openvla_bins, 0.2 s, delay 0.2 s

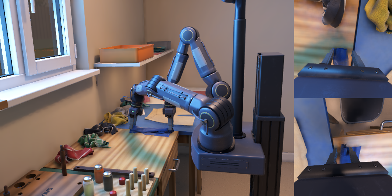R 140 168 1692, 4 97 22, -25 23 -94, 38. L -87 164 1747, -18 94 28, 25 -23 94, 57. Base. Camera 1353, -4 -97 -23

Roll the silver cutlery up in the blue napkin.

128 135 129 129 128 128 80 128 134 128 128 128 128 121 128 128 128
